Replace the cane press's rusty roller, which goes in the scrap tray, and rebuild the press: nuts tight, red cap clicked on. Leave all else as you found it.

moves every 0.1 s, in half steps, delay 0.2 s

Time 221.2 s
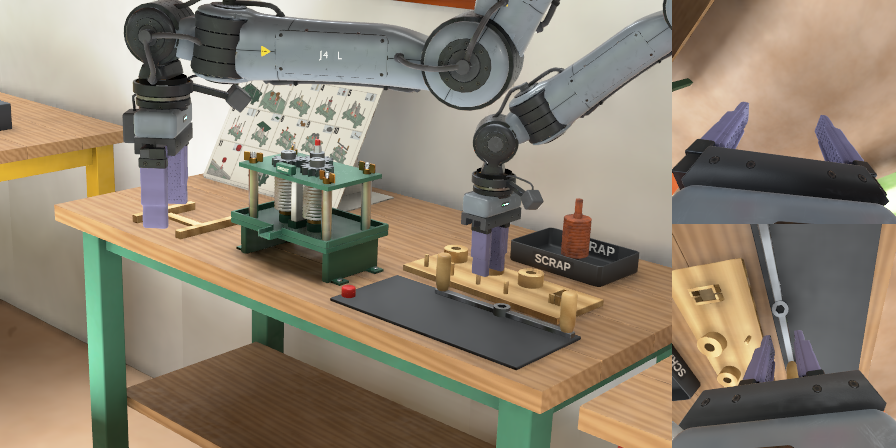C517 R565653679500600500430500428030e630539653 L451598575500600500492500400094e538545549

R500546500500500500470
R500524500
hold
hold
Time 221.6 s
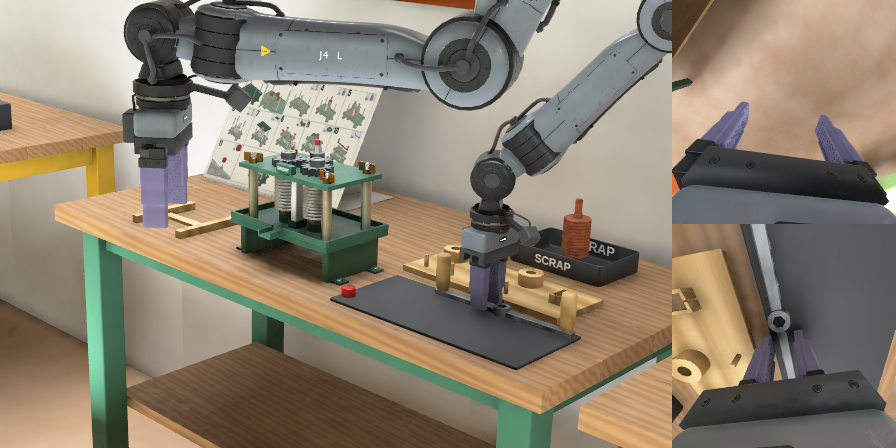C517 R565666679500600500430500429030e622544656 L451598575500600500492500400094e538545549

hold
hold
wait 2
R499480503
R494460507
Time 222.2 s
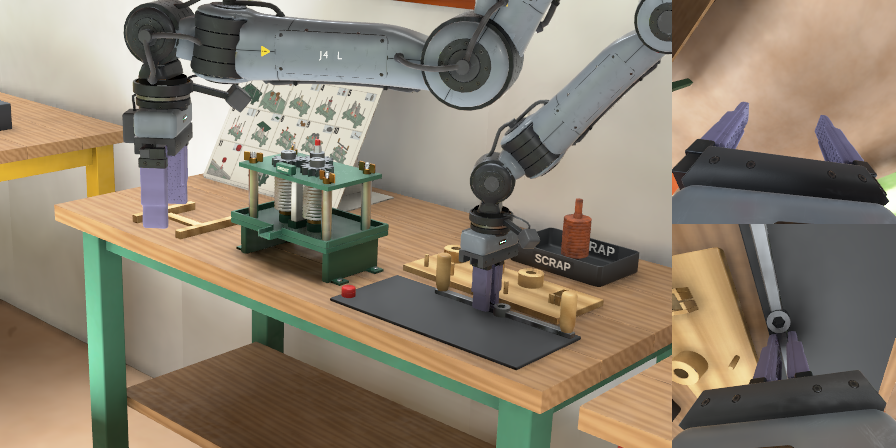C517 R565666679500600500430500429014e621544657 L451598575500600500492500400094e538545549

R476438522
R454420542
R440412555
R434412562
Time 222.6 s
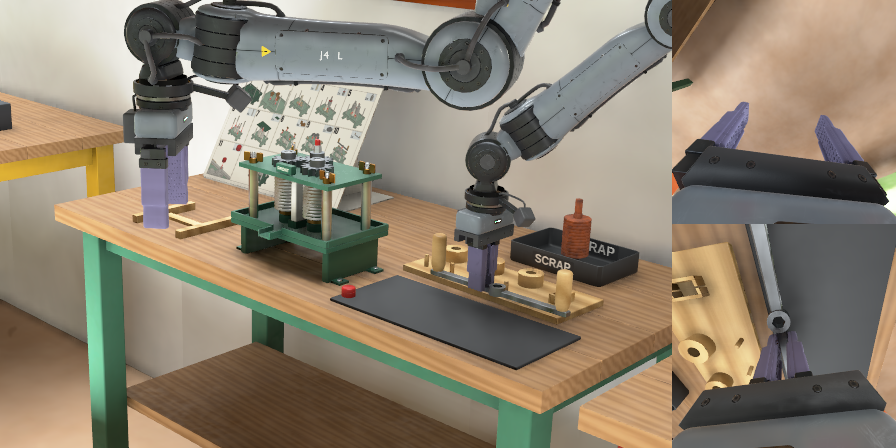C517 R561656682500600500430500428014e625543656 L451598575500600500492500400094e538545549

R434414562
R432414563
R433414560
R432418563
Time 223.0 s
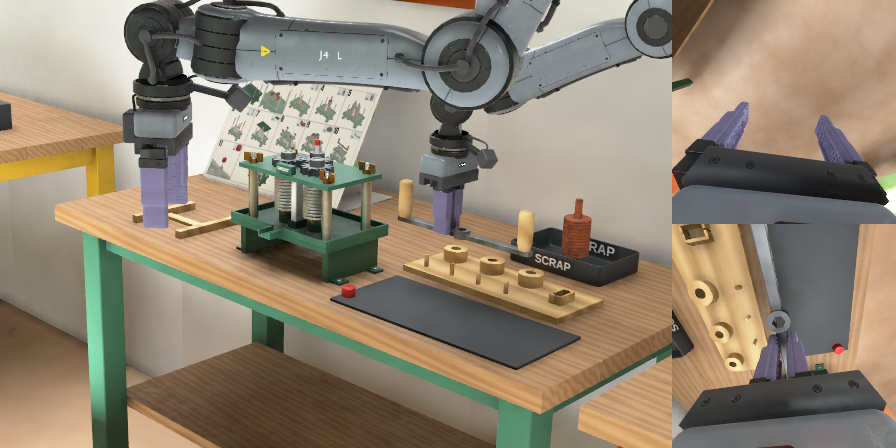C517 R549639694500600500430500428014e619545654 L451598575500600500492500400094e538545549

R425428568
R419438574500500500500
R416444578
R415450578
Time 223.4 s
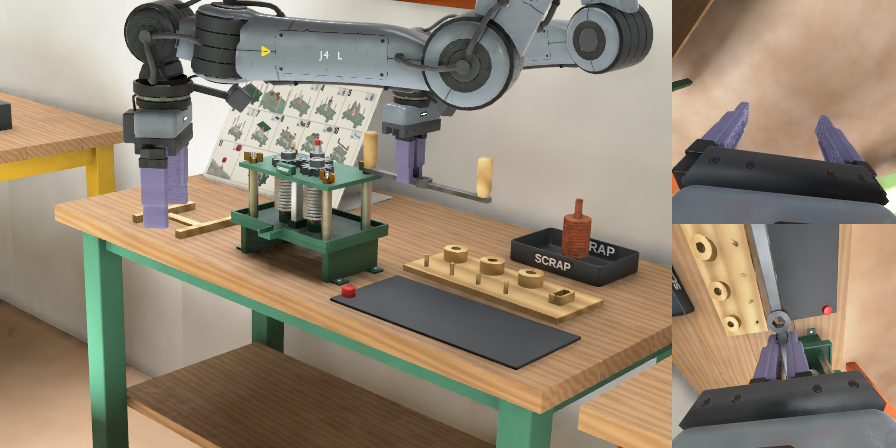C517 R534621708500600500430500428014e598551651 L451598575500600500492500400094e538545549

R412460582
R410470584500500500500
R410478584500498500500
R410484582
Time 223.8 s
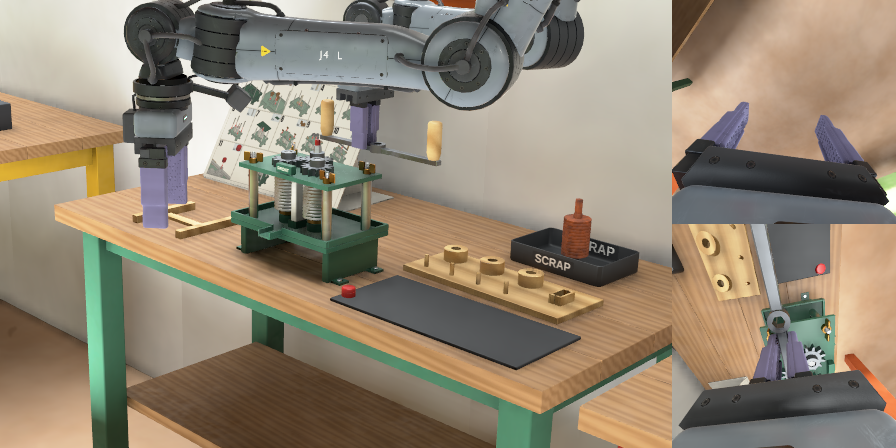C517 R515611725500600500430500428014e577553664 L451598575500600500492500400094e538545549

R414488576
R424492568
R453506544
R480520521
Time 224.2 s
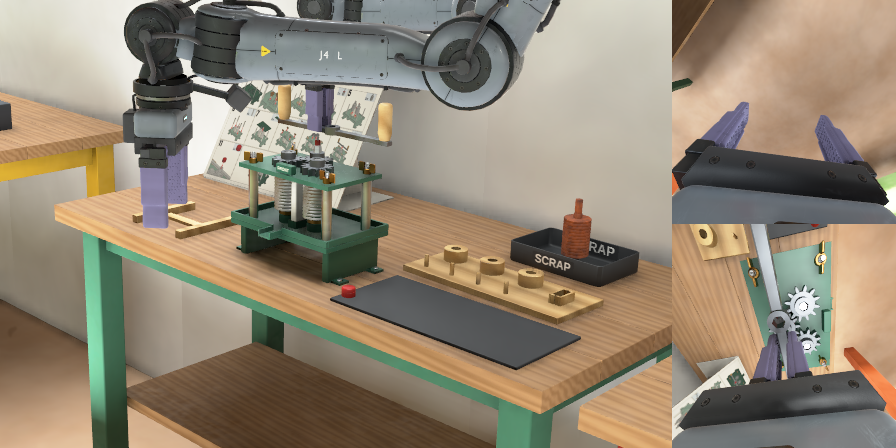C517 R493608745500600500431500428014e561547684 L451598575500600500492500400094e538545549

R497520503
hold
hold
R500500500
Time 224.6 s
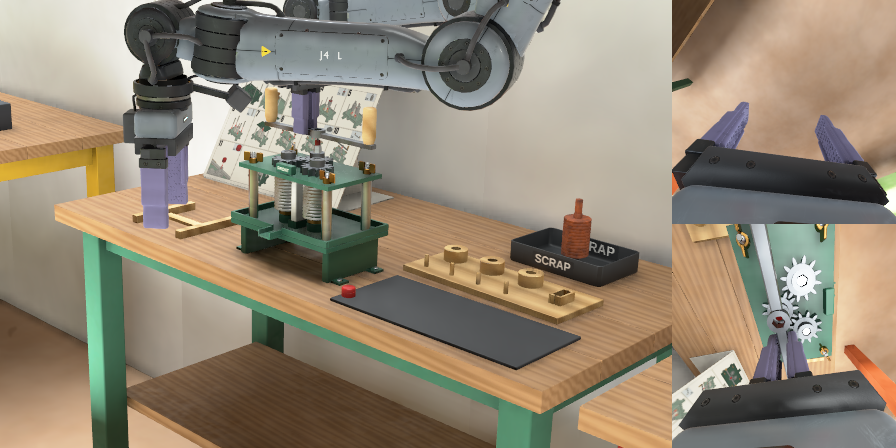C517 R489611749500600500431500428014e556542693 L451598575500600500492500400094e538545549

R498506501497500499500
R498518501
R500528500
R502530499
